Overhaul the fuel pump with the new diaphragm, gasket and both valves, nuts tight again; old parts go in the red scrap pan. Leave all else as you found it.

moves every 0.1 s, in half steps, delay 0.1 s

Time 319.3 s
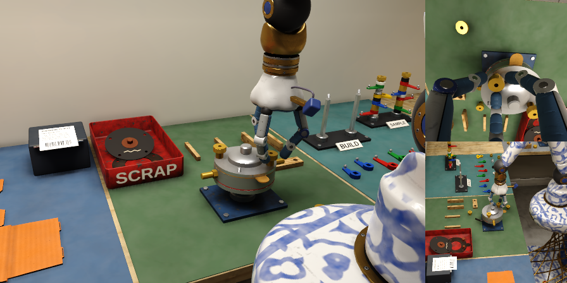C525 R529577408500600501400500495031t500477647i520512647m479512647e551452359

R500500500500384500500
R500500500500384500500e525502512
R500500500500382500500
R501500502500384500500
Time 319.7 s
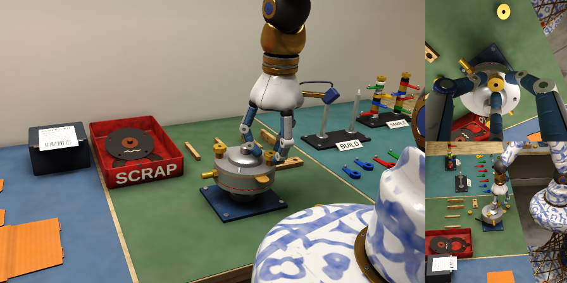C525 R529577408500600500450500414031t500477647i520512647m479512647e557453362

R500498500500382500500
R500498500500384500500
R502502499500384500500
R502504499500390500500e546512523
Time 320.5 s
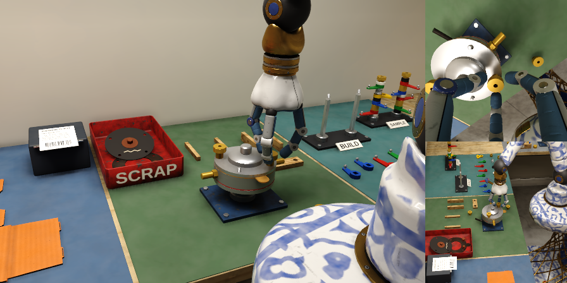C525 R529577408500600501562501421031t500477647i520512647m479512647e566455366

R500502500498504501500t500503500i497498500m503498500e508504505
R500504500498508501500t500505500i495497500m505497500e510504508
R500502500500512500500t500505500e509502506
R500500500502514499500t500501499i498499499m502499499
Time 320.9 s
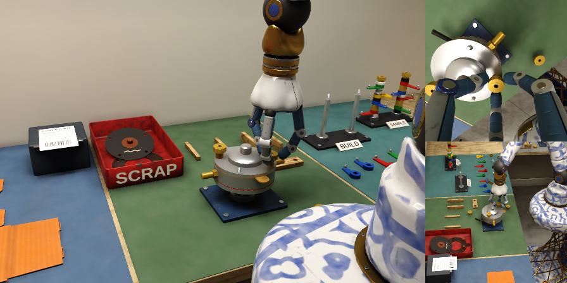C525 R529578408499600500557500418023t500481647i517510647m483510647e568455368

R500500500500516500500t500505498i493496497m507496497
R500500500500524500500t500510495i488493493m513493493
R500500500500560500500t500511496i486493493m513492493
R500498500500598500500t500510496m513491493
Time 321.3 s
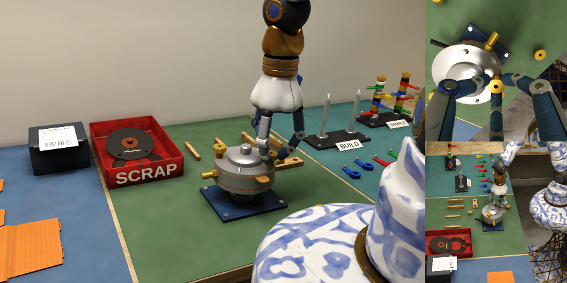C525 R529578408499600500534500406019t500482646i515508646m485509646e566455367

R500498500500614500500t500511495i486493492m514491492
R500498500500618500500t500512494i484492491m515490491
R500498500500618500500t500513493i482490490m517489490
R500498500500618500500
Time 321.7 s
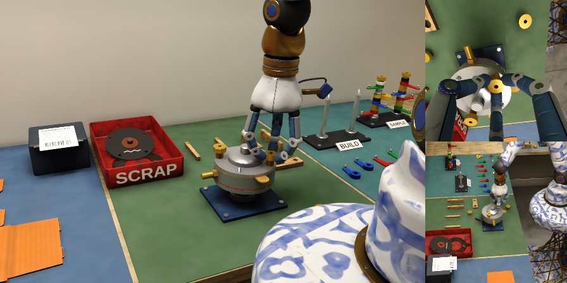C525 R529578408499600500450500413019t500483646i515508646m485509646e560453364

R500498500500618500500t500513494
R500498500500618500500
R500498500499620498500
R500498500499618498500
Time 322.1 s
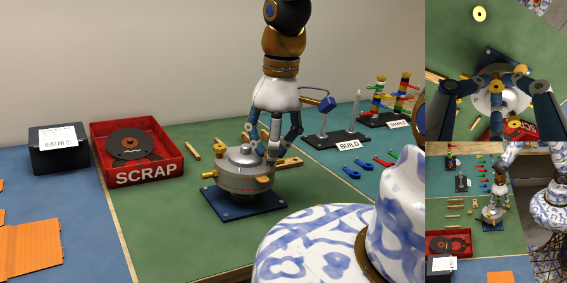C525 R529578408500600500401500484019t500483646i515508646m485509646e555453362

R500498500500620500500
R500498500500618500500
R500498500500618500500
R500498500500618500500
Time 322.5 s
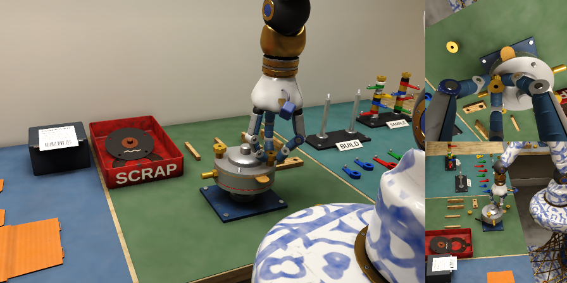C525 R529578408500600500419500559019t500483646i515508646m485509646e552452361

R500498500500618500500
R500498500500618500500
R500498500500620500500
R500498500500618500500
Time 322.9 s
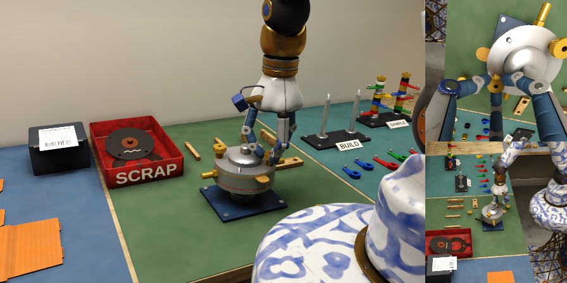C525 R529578408500600500506500600016t500484645i514507645m486508645e548452359

R500498500500618500500
R500498500500618500500i483493490m515489490
R500500500499618498500
R500500500499618498500
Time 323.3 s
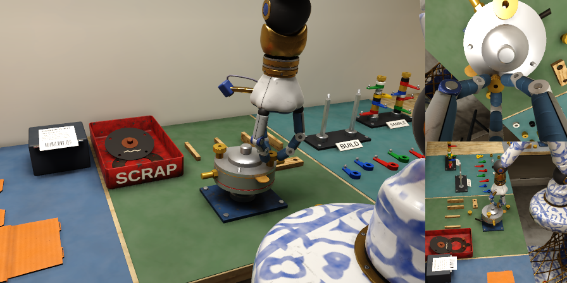C525 R529578408500600500581500559018t500483646i514508646m485508646e544453358

R502498499500620500500
R502500499502620499500
R501500497502618499500t500514493i484490491m518489490
R499498498500618500500
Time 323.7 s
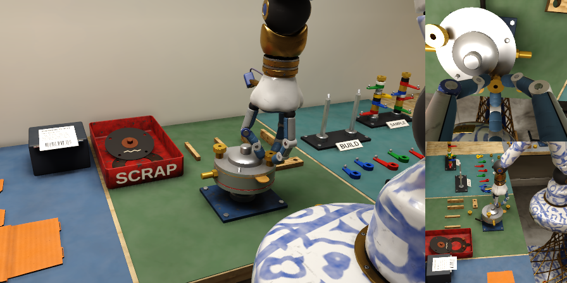C525 R529578408500600501596500473018t500483646i514509646m484508646e539453356

R500500500500618500500
R500500500500618500500
R500500500500618500500
R500500500500612500500e454512485
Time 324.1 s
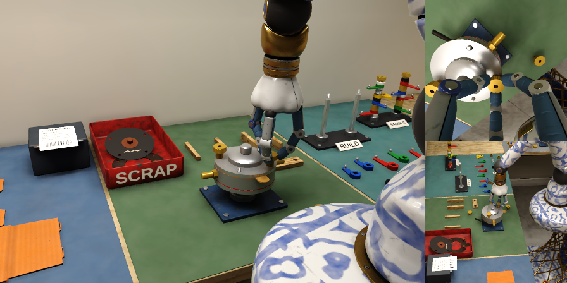C525 R529578408500600501540501408018t500483646i515508646m485509646e534454354

R500500500499570498500
hold
R500500500500502500500
hold
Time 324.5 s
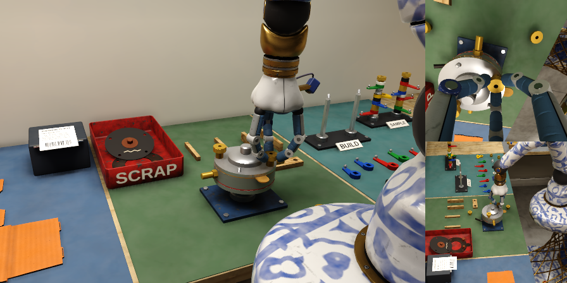C525 R529578408500600500510500401018t500483646i515508646m485509646e529455353

Rt500511495i487493493m513492493
R500498500500494500500t500504498i495497498m505497498
R500496500500486500500t500499500i501500500m499500500e494502494
R500496500500472500500t500499500i501500500m499501500
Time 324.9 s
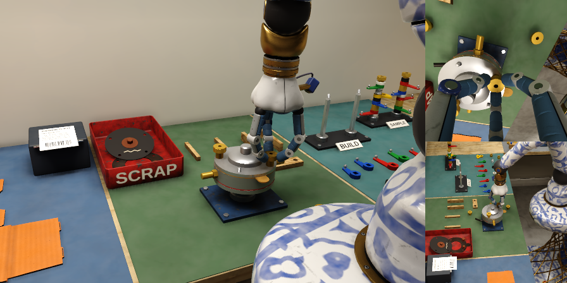C525 R530578408500600501515501401021t500482646i515509647m483509647e529455352

R498498501500456500500t500498500i502501500m499501500
R500498500500426500500t500498500m498502500
R500496500500398500500t500497499i502501499m497502499
R500498500500386500500i502501499
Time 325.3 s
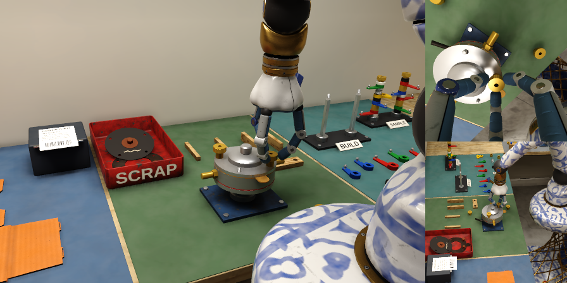C525 R529578408500600500555500416025t500479646i517510647m482510647e531455353

R500498500500382500500t500499500m499501500
R500500500500382500500i502501500
R502500499500382500500t500499501m499501501
R502500499498382501500
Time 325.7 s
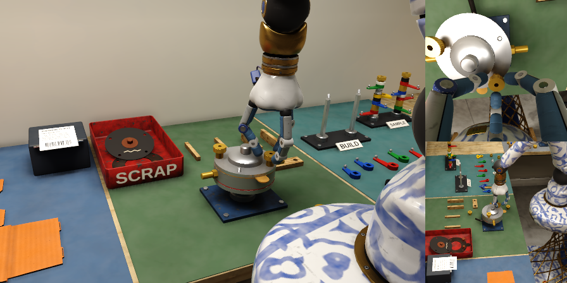C525 R529577408501600501600499500029t500478646i520511646m480511646e538453355

R500498500498382501500
R501498502501384502500
R500500500501384502500
R500500500500382500500
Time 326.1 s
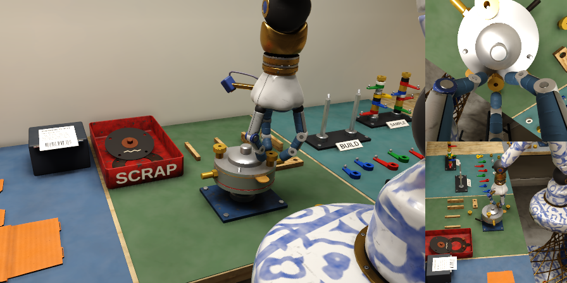C525 R529577408500600501572499569030t500477647i520512646m480512647e541452356

R500500500499382498500
R500500500500384500500
R500500500498384501500
R500500500500384500500
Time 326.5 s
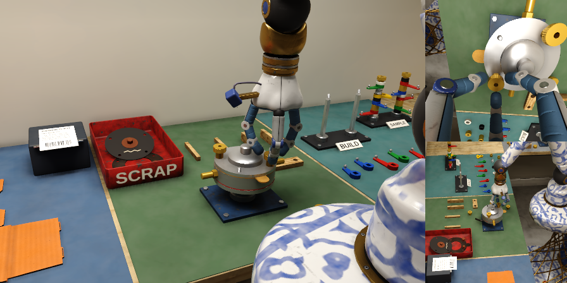C525 R529577408500600500481500598030t500477647i520512646m480512647e546452358

R500500500500382500500
R500498500500382500500
R500498500500382500500
R500500500500384500500
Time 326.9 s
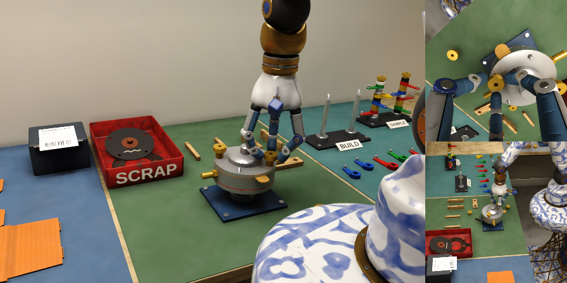C525 R529577408500600501418500557030t500477647i520512646m480512647e549452359

R500500500500384500500
R500500500500382500500
R500500500500384500500
R500500500500384500500
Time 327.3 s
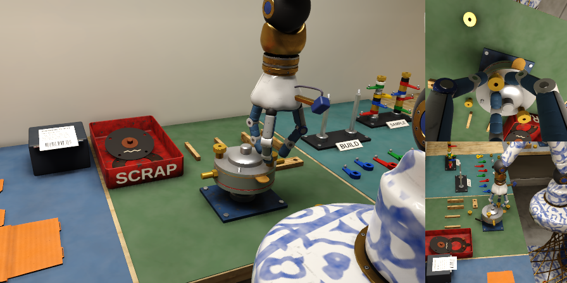C525 R529577408500600501407500463030t500477647i520512646m480512647e553452361

R500500500500382500500
R502500499500382500500
R502500499500382500500
R500500500500384500500
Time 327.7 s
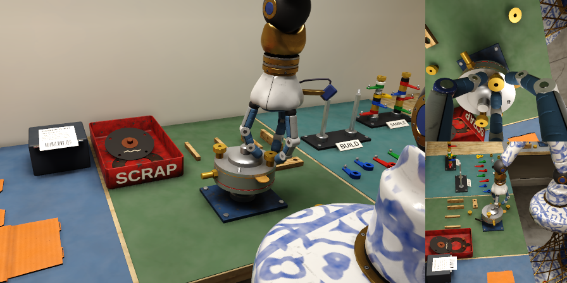C525 R529577408500600500470500405030t500477647i520512646m480512647e557453362

R500500500500384500500
R500500500500382500500e533506514
R500502500500390500500e551512524
R501500502500432500500
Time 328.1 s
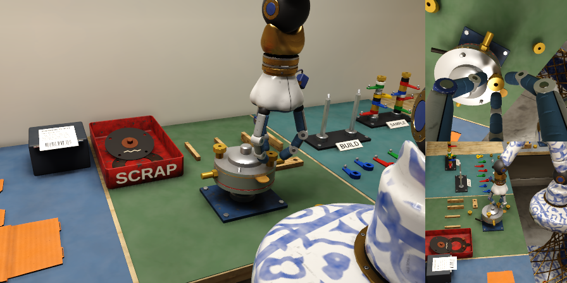C525 R529578408500600500545500411030t500477647i520512646m480512647e561453364

hold
hold
hold
R502502499501504502500t500503500i499499501m503498500e509502503
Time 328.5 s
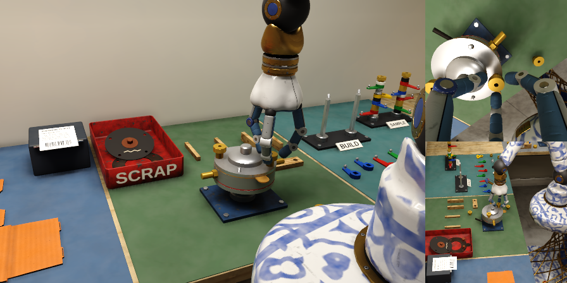C525 R529577408500600500561500421030t500477647i520512646m480512647e566455366

R502502499501508502500t500505500i497498501m505497500e510504505
R500502500500512500500t500505500i496498500e506504506
R498500501500514500500t500505500i495497500m505497500
R500500500500516500500t500503499i496498498m504498498
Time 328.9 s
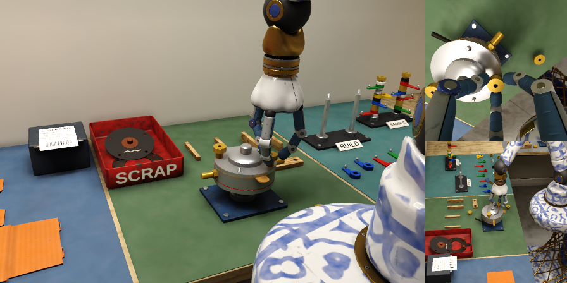C525 R529578408499600501556501417023t500481647i517510647m483510647e568455367

R502500499500524500500t500507496i491495495m510494494
R500500500500560500500t500511494i486492492m514491491
R500500500500598500500t500512494i487493493m514491492
R500498500500614500500t500513493i485492491m516489490
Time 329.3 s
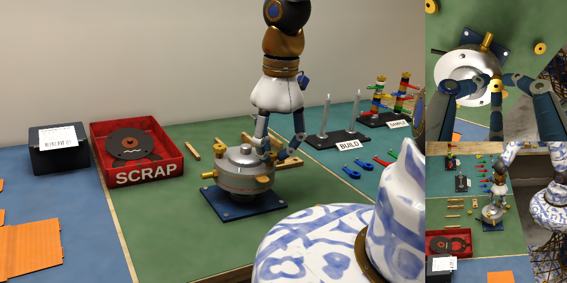C525 R529578408499600501514501401019t500482646i515508646m485509646e564454366

R500498500500618500500t500515492i482490489m518488488
R500498500500620500500t500517491i480489487m521487486
R500498500500618500500t500517491i479489487m522486486
R500498500500618500500m521486486
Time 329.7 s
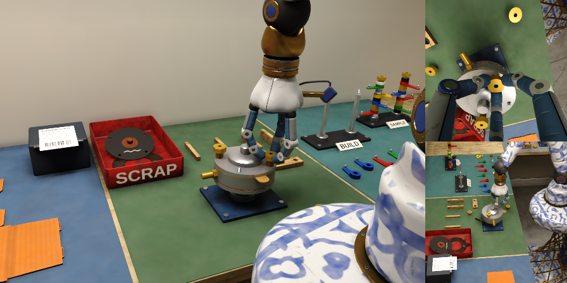C525 R529578408500600501432500427018t500483646i515508645m485509646e559453364

R500498500500618500500
R500498500500618500500
R500498500500618500500
R500498500500618500500
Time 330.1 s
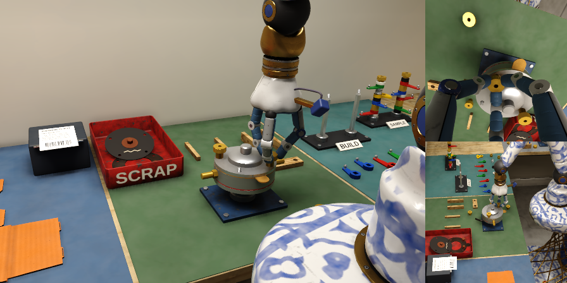C525 R529578408500600501400500507017t500484645i514508645m486508645e554452362

R500498500500618500500
R500498500500618500500
R500498500500618500500
R502498499500620500500
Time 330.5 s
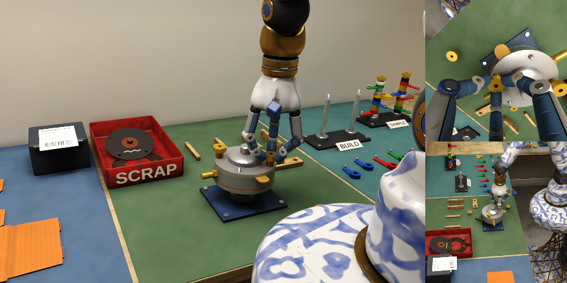C525 R529578408500600501434500575018t500483645i515508645m486508646e551452360

R500498500500618500500
R500498500500618500500
R500498500500618500500
R500498500500618500500
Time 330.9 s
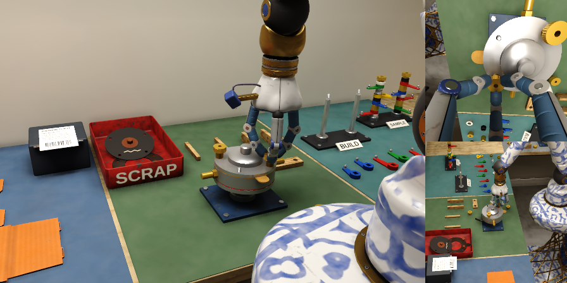C525 R529578408500600500517500599015t500484645i514508645m487508645e547452359

R500498500500618500500
R500498500500620500500
R500500500500620500500
R500500500500618500500
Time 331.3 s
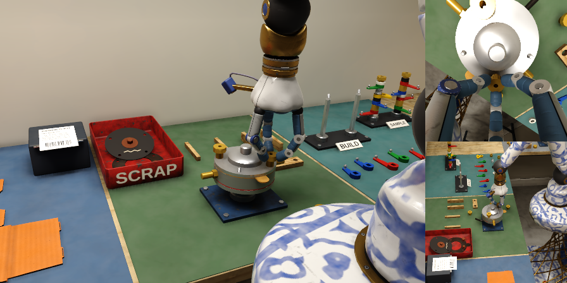C525 R529578408500600500587500549018t500483645i514508645m485508646e543453358

R500498500502618499500
R500500500502618499500
R500500500500618500500
R500500500500618500500t500512494i485493492m514488491
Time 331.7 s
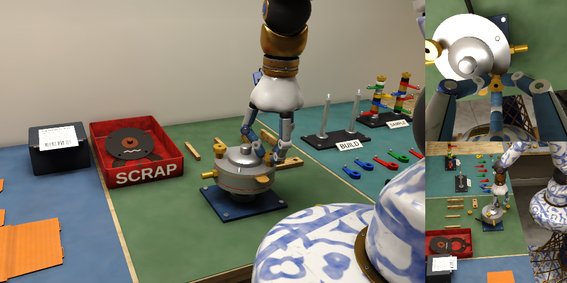C525 R529578408500600500593500463018t500483645i515508645m486509646e539453356

R500500500500620500500t500512495m513488492
R500500500500620500500t500513494i483494491m513486490
R500500500499610498500t500515493i479495490m514483489e454512485
R500500500499570498500t500517491i477496488m515479486
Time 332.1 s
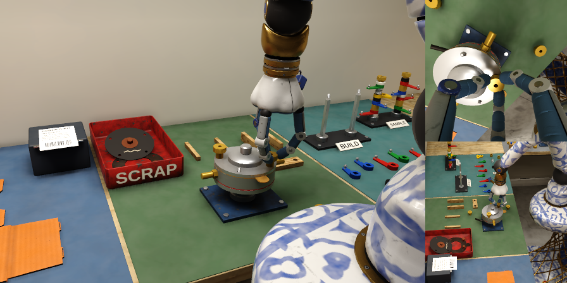C525 R529578408500600501530501405019t500482646i517504645m488512645e534454354

Rt500515493i479499491m513480489
R503500501500500500500t500517491i476499488m514479487
R500500500i477500489m515478487
Rm515477486
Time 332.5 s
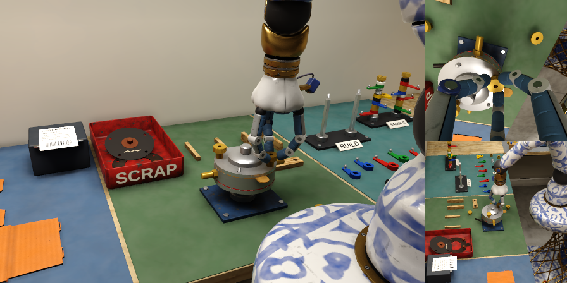C525 R530578408500600500512500401018t500483646i516503644m487512646e530455353

Ri477501489
hold
Ri479500490m516478486
R498492501t500508496i491498496m509491495
R498478501t500499500i500499500m501500500e498496482
R497462499i501500500m499500500e499492469
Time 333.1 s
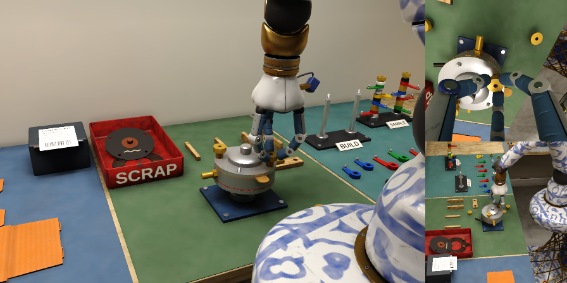C525 R530577408500600500512500401018t500483646i515505645m486512646e530455352

R499450498t500496501i504500500m497502500e505488463
R504454499500484500500t500491501i508506502m491504501e508490468
R512468497500460500500i507507502m492503501e515490479
R523484492500432500500i505507502m493501501
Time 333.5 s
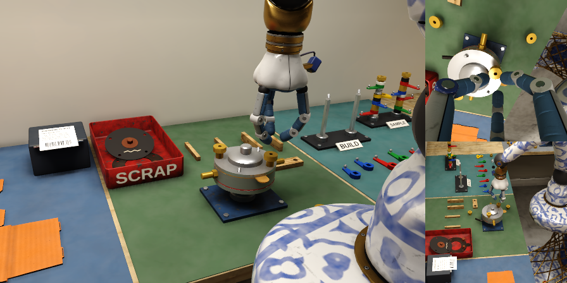C525 R530568408500600501521501402027t500478646i519507645m483513646e531453345

R535498487500404500500i503504501
R542510484500388500500t500499500i502503500
R546518482499384498500
R547526484502384499500
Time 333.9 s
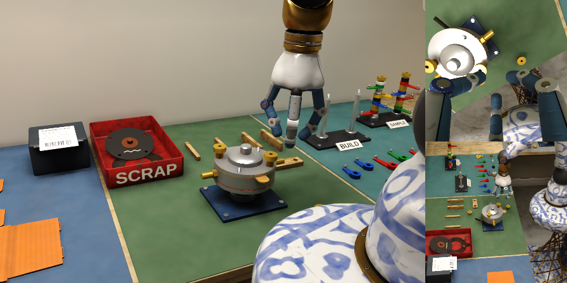C525 R538568405500600501580500441036t500474646i523513646m478513647e540450345

R543534486500384500500
R539538486500384500500
R535542487500384500500
R532544486500382500500
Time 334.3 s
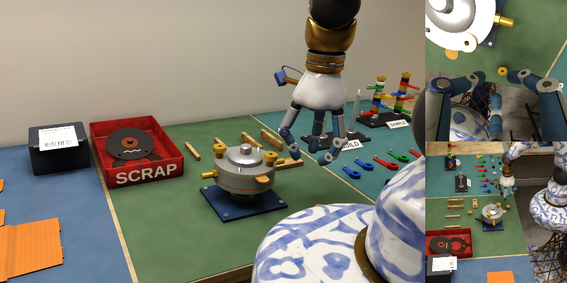C525 R548577401500600501594500534037t500474646i523513646m478513647e545450351

R527548490500382500500
R520546494500382500500
R516544495500382500500
R509540496501382502500
